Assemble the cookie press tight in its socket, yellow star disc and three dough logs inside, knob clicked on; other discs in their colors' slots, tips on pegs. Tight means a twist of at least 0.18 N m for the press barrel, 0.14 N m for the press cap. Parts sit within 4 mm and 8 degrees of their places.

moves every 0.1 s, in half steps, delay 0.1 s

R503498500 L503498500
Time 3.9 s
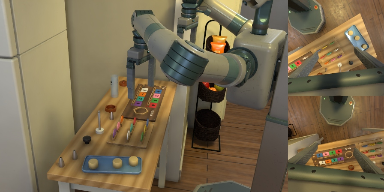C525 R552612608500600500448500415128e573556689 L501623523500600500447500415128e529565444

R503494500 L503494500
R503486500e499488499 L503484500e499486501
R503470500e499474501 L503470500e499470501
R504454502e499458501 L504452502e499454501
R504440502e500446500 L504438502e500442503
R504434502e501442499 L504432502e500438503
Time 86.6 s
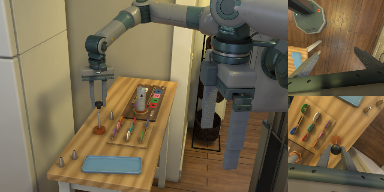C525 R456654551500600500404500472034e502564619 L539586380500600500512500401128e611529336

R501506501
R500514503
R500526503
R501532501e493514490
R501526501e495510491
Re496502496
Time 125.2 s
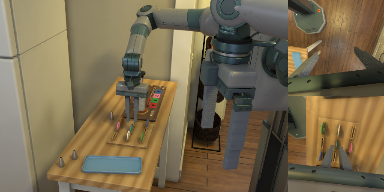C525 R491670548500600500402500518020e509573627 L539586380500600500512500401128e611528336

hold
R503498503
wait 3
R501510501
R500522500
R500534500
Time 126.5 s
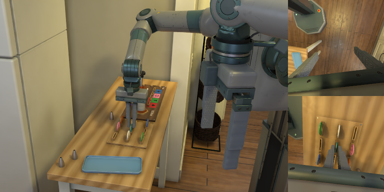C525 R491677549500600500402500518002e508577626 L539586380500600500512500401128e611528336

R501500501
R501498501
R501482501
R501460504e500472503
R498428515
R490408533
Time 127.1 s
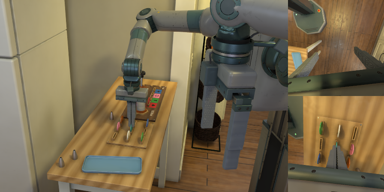C525 R491675549500600500402500518002e509576626 L539586380500600500512500401128e611528336

R481408568
R470422602
R463448630500502500500
R460470647e594476577 Le499496501
R465486655e595482573
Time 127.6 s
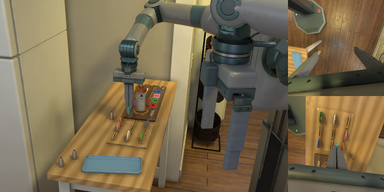C525 R486658565500600500402500518002e523565641 L539586380500600500512500401128e611528336

R473492659
R487496659
R501496660
R517498660
R532500659
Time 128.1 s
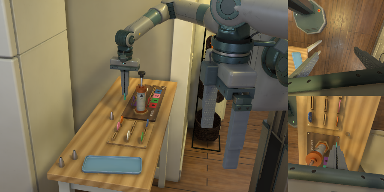C525 R482657597500600499402500518002e544565653 L539586380500600500512500401128e611528336

R544504657
R551512653
R553534640
R549554623
R535568590
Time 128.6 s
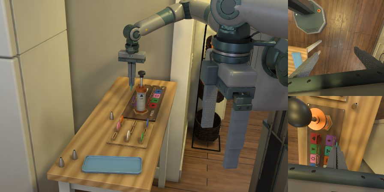C525 R490660627500600499402500518002e565566661 L539586381500600500512500401128e611528336

R523568555
R511550528
R507526510
hold
hold
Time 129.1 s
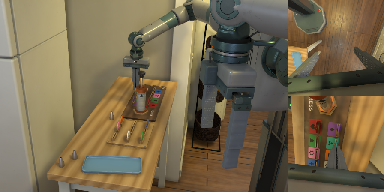C525 R494671636500600500402500518002e567567661 L539586381501600500512500401128e611527336

hold
hold
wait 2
R500498497
hold
hold
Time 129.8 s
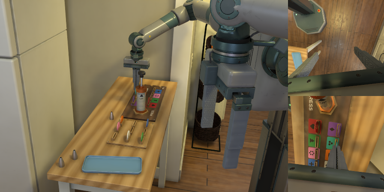C525 R494671636500600500402500518002e567567661 L539586381500600500512500401128e611527336

hold
R501504499
R503510500
R503518500
R503520500
R503522500
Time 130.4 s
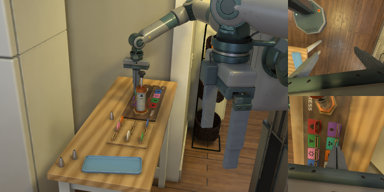C525 R494672636500600500402500518002e566567661 L539586381500600500512500401128e611527336

R501522499
R501516499
hold
hold
hold
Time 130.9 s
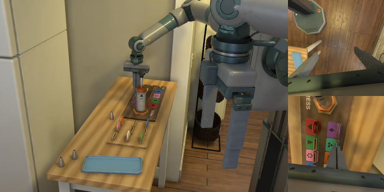C525 R494677636500600500402500518002e564568660 L539586381500600500512500401128e611527336

R501498501500500500518
hold
hold
R501498499
R501494499
R501478499
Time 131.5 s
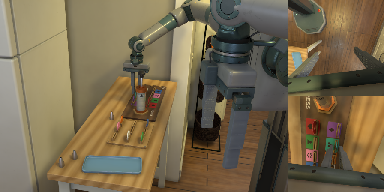C525 R494677636500600500402500518020e564568660 L539586381500600500512500401128e611527336

R502456496
R497426481
R490404458
R476406419e475486496
R465424386e437486487
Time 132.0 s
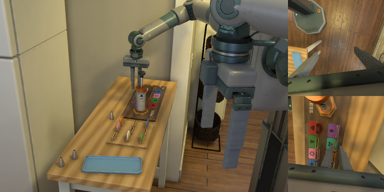C525 R493665632500600500402500518020e566566661 L539586381500600500512500401128e611527336

R457452359e402486475
R452474347e383488463
R455488339
R462494338
R476496333
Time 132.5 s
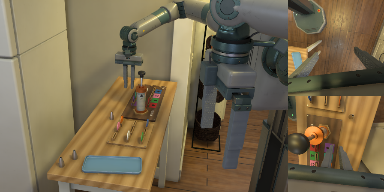C525 R484657604500600501402500518020e544564654 L539586380501600500512500401128e611527336

R492498332e378498432
R513498332
R529496334
R550498340
R565498345e404510417
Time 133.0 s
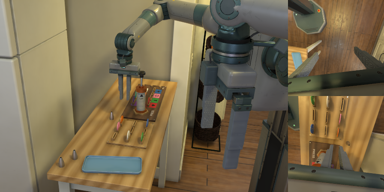C525 R484657571500600501402500518020e522565640 L539586380501600500512500401128e611527336

R575502350e404512408
R579508351e404518398
R578528360e407534390
R573548372
R555564405
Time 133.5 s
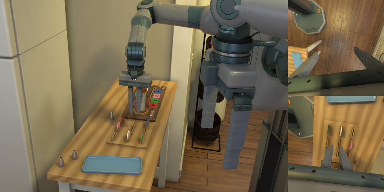C525 R498660541500600501402500518020e503569620 L539586380500600500512500401128e611527336

R537568440
R520550471
hold
R504510499
hold
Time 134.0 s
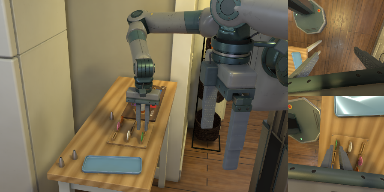C525 R503670531500600500402500518020e498577612 L539586380500600500512500401128e611528336

hold
hold
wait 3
R501500504
hold
hold
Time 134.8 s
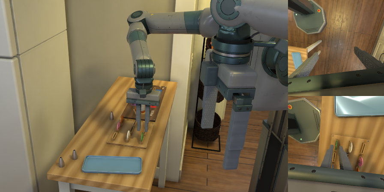C525 R503670531500600500402500518020e499578612 L539586380500600500512500401128e611528336

hold
R501508501
R501518501
R503532500
R503538500
R503530500
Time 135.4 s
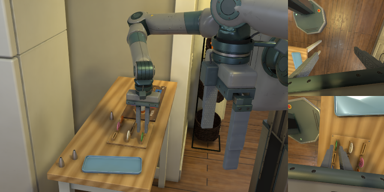C525 R503673531500600500402500518020e499579612 L539586380500600500512500401128e611528336

R501518501499500501480
hold
hold
R503500503500500500500
R501496501
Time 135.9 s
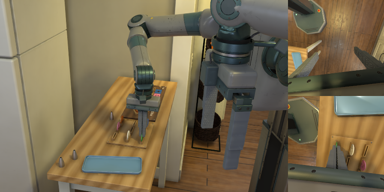C525 R503676531500600499402500518002e499582612 L539586380500600500512500401128e611528336

R501478501e495480497
R500454506
R494422524
R487402552
R475406592
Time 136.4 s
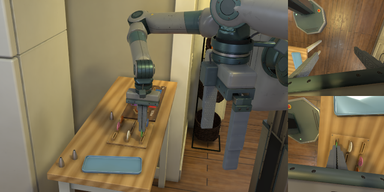C525 R502667534499600499402500518002e500575616 L539586380500600500512500401128e611528336

R465428628e586432614
R455456653
R451476664
R450490669
R451496670
